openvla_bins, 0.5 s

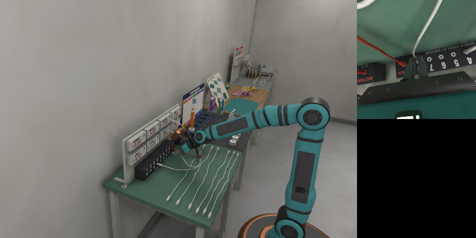R -16 205 1433, -69 47 54, -42 34 -84, 9. Base. Camera 795, 5 -92 -39

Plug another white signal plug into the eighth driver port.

117 126 132 128 128 128 1 128 128 128
